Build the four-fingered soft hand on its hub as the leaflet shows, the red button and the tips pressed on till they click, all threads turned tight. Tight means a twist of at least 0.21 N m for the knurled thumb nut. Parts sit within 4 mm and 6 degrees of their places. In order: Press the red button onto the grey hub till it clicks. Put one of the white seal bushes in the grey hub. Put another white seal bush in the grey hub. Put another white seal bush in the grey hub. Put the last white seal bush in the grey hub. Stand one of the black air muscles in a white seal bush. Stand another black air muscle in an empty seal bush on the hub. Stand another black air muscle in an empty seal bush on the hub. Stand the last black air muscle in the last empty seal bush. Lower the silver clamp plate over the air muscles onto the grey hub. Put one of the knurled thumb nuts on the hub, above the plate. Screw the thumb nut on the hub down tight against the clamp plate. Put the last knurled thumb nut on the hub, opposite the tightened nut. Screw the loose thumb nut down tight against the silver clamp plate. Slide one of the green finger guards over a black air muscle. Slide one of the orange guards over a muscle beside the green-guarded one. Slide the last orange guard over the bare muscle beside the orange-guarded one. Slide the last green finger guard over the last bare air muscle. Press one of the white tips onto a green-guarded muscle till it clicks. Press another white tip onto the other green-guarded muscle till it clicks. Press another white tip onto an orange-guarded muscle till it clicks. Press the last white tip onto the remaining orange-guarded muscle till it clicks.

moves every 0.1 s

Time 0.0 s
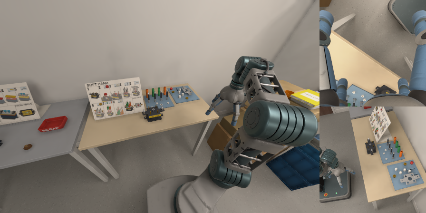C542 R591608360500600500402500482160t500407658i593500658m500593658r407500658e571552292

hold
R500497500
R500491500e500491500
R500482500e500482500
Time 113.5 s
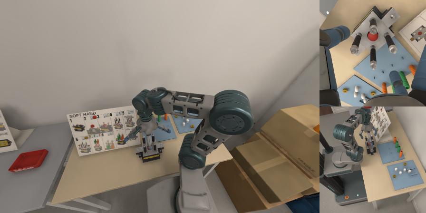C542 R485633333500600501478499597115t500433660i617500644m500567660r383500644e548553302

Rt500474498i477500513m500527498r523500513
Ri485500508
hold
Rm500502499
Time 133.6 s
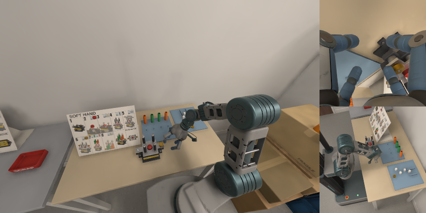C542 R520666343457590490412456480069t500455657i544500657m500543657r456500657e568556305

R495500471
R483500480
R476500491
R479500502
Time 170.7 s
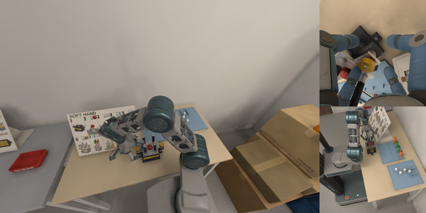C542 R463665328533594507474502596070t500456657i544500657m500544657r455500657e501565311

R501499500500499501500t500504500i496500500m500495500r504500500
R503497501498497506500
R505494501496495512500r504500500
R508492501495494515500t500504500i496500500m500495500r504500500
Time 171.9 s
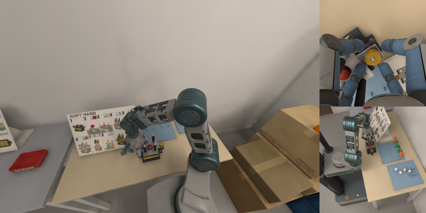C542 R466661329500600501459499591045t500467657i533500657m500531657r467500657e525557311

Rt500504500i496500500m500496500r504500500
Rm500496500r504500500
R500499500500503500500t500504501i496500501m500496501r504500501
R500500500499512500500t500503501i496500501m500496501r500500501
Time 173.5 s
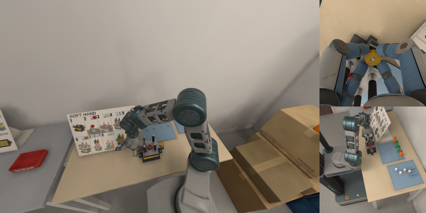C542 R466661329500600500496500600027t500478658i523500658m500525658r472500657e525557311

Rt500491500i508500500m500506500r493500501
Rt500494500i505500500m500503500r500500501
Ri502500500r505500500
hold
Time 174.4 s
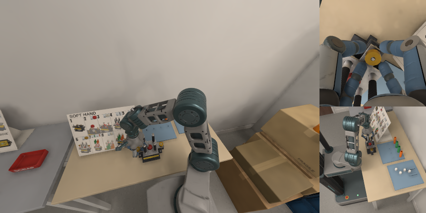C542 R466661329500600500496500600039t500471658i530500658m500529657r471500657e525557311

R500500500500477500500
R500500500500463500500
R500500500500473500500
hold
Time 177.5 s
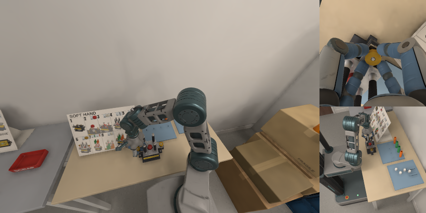C542 R466661329500600500497500600029t500477657i524500657m500525657r476500657e524557311

Rt500491500m500506500
Rt500495500m500503500r496500500
R500500499500495500500
R500500499500476500500t500501500e501503499
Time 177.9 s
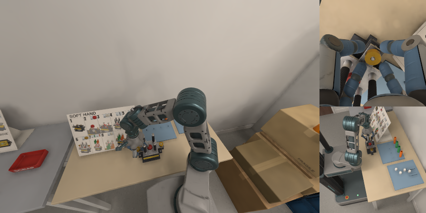C542 R466661329500600500494500600043t500469657i530500657m500531657r470500657e524557311

R500500500500463500500t500501501
R501499500500473500500
hold
R499500500
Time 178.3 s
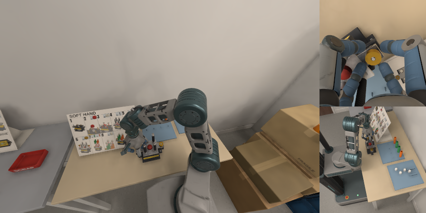C542 R466661329500600500459500591042t500470658i531500657m500531657r470500657e525558311

hold
Rt500505500i496500501m500496501r504500501
hold
Rt500505500i496500500m500496500r504500500
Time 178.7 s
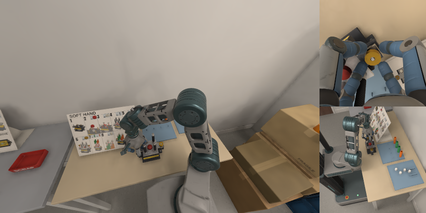C542 R466661329500600500460500592035t500474658i528500658m500528658r473500658e525558311

Rt500505500i494500500m500494500r506500500
Rt500505500i494500500m500494500r506500500
Rt500505500
Rt500506500i494500500m500494500r506500500
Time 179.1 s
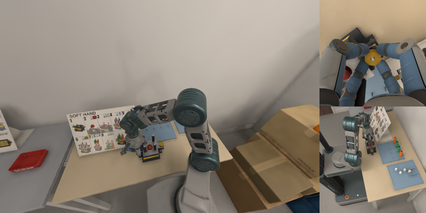C542 R466661329500600500460500592026t500479658i523500658m500523658r477500658e525558311

Rt500500499i494500499m500499499r500500499
Rt500508496i488500494m500487494r513500494
Rt500520488i471500482m500470482r530500482
Rt500524487i467500478m500465478r535500478
Rt500524486i466500477m500464476r536500476
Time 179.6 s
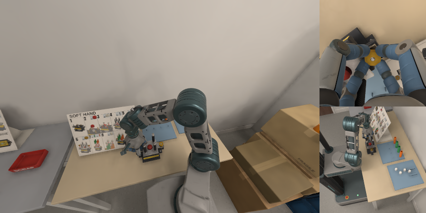C542 R466661329500600500460500592022t500480657i520500657m500521657r479500657e525558311

R501499500500502500500t500526484i462500473m500461472r539500472
R500499500500511500500t500529482i459500469m500458468r542500468
R500499500500520500500t500530480i458500466m500456466r544500466
R500499500500525500500t500527483i461500470m500459470r541500470
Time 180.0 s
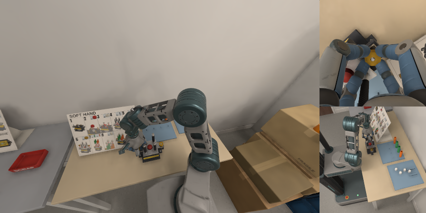C542 R466661329500600500474500597021t500481657i519500657m500521657r480500657e525558311

R501499500500524500500t500528482i459500469m500458468r542500468
R501499500500515501500t500529481i458500467m500456466r544500466
hold
hold
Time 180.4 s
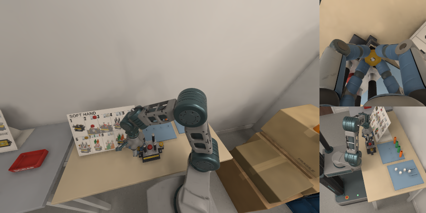C542 R466661329500600500496500600021t500481656i519500657m500521657r480500657e525557311

Rt500528482i459500468m500458468r542500468
Rt500514493i478500488m500477488r522500488
Rt500499500i501500500m500501500r499500500
Rt500498500i502500500m500502500r498500500
Rt500496500i504500500m500504500r496500500
Rt500493500i507500500m500506500r493500500
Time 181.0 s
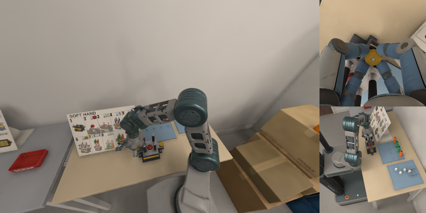C542 R466661329500600500496500600026t500478657i523500658m500523658r478500658e525557311

Rt500492500i507500499m500506499
Rt500495501i505500500m500504500
Ri502500500
R500500500500487500500
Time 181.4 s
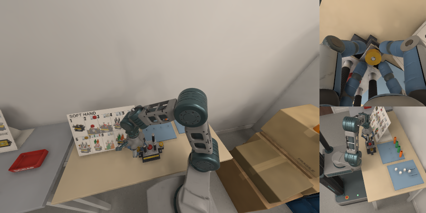C542 R466661329500600500496500600039t500471657i529500657m500529657r471500658e525557311

R500500500500467499500
R500500500500466499500
R499500500500482500500
hold
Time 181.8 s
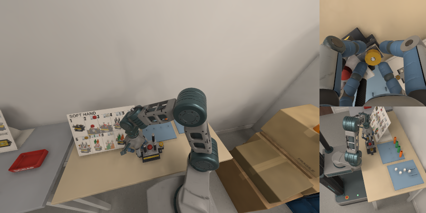C542 R466661329500600500461500592039t500471658i529500657m500529658r471500658e525557311

hold
Rt500506500i495500500m500495500r505500500
hold
Rt500506500i495500500m500495500r505500500
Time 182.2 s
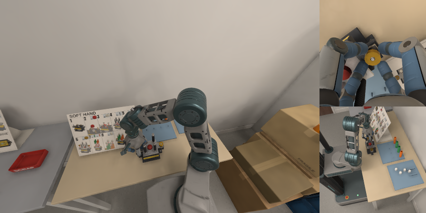C542 R466661329500600500460500591030t500476658i525500657m500525658r475500658e525557311

Rt500506500i495500500m500495500r505500500
Rt500506500i495500500m500495500r505500500
Rt500500499i495500500m500499500r501500500
Rt500508496i490500495m500489495r511500495
Rt500520489i473500484m500471483r529500483
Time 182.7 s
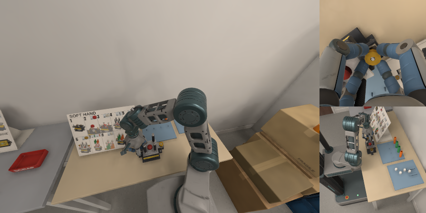C542 R466661329500600500460500591027t500478658i522500658m500523658r477500658e525557311

Rt500529482i461500472m500459471r541500471
Rt500523487i468500480m500466479r534500479
R500499501500502500500i469500480
R500499501500512500500t500525486i466500477m500462475r537500475
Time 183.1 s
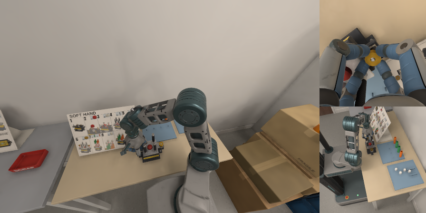C542 R466661329500600500462500593023t500480657i520500657m500522657r478500657e525557311

R500499501500521500500t500527483i462500472m500459470r541500470
R501499501500525500500t500530481i459500468m500456466r544500466
R501499501500524500500
R500499501500515500500i459500468r542500468
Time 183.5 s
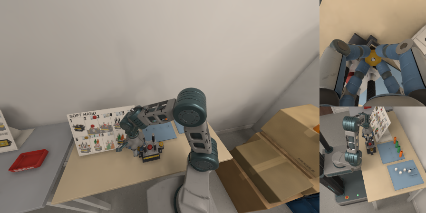C542 R466661329500600500491500600021t500481656i520500656m500521657r480500657e524557311

R500499501500506500500t500528482
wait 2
Rt500521488i469500480m500468479r531500480
Rt500506497i490500495m500490495r510500495
Rt500499500i501500500m500501500r499500500
Rt500497500i503500500m500503500r497500500
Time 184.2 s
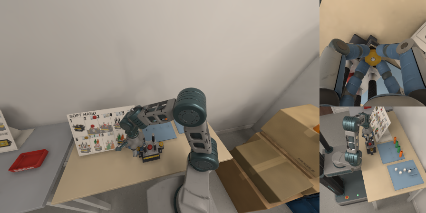C542 R466661329500600500496500600024t500479657i522500657m500523657r478500657e524557311

Rt500495500i505500500m500505500r495500500
Rt500492500i507500500m500508500r493500500
Rt500492500m500505500
Rt500495500
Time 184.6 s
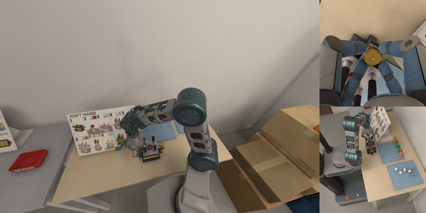C542 R466661329500600500497500600039t500471657i528500657m500529657r472500657e524557311

R500500499500495500500t500499500
R500500499500477500500
R500500500500463500500
R500500500500473500500
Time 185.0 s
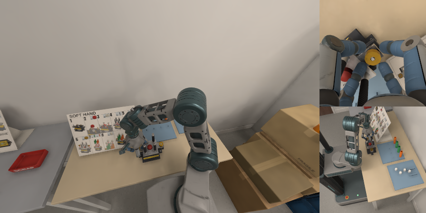C542 R466661329500600500463500593039t500471657i529500657m500529657r471500657e524557311

R500500500500490500500t500500501
hold
hold
Rt500505500i496500500m500496500r504500500
hold
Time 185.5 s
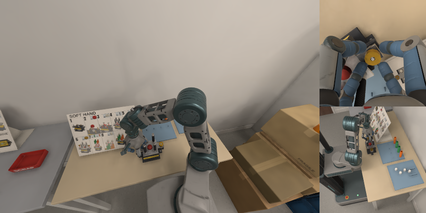C542 R466661329500600500460500591036t500473658i528500657m500528657r472500657e524557311

Rt500505500
Rt500505500i496500500m500496500r504500500
Rt500505500i496500500m500496500r504500500
Rt500503500r504500501
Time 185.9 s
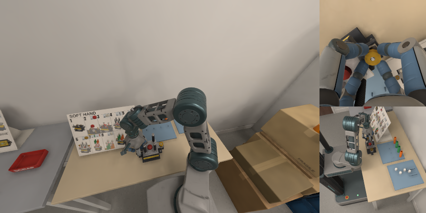C542 R466661329500600500460500591027t500478658i523500657m500524657r476500658e524557311

Rt500500499i496500500m500501500r499500500
R500500500t500508496i491500496m500490496r510500496
Rt500520489i474500485m500473485r527500484
Rt500528484i462500474m500461474r540500473
R500499500500502500500t500523488i469500481m500468480r532500480
R500499500500511500500t500522488i469500480m500467479r532500479
